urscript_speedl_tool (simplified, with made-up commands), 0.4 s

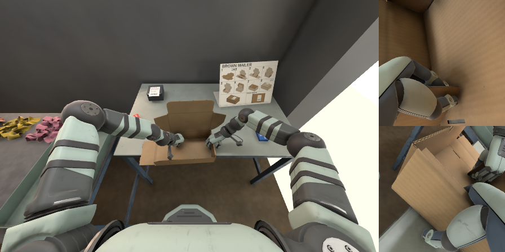R 142 655 352, 2 99 -11, -100 2 -7, 28, tips 12 20 104, 18 60 106, 3 61 106, -11 60 103. L -74 669 380, -22 96 17, -83 -10 -55, 0, tips 14 -30 104, 16 -40 103, 5 -39 104, -11 -38 101. Base. Head 0 52. Camera 1464, 0 79 61, 100 0 0

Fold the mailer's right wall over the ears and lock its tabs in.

right: speedl(in_tool([-0.002, 0.008, 0.007, 0.00, 0.00, 0.00]), a=5)
right: rq_move(185)
right: set_thumb([0.000, 0.000, 0.000])
right: set_index([0.000, 0.000, 0.000])
right: set_middle([0.003, -0.001, 0.000])
right: set_ring([-0.001, -0.001, -0.002])
left: speedl(in_tool([0.000, 0.000, 0.000, 0.00, 0.00, 0.00]), a=5)
left: rq_move(255)
left: set_thumb([0.000, 0.000, 0.000])
left: set_index([0.000, 0.000, 0.000])
left: set_middle([0.000, 0.000, 0.000])
left: set_ring([0.000, 0.000, 0.000])
set_base([0.000, 0.000, 0.000])
set_head([0.00, 0.00])
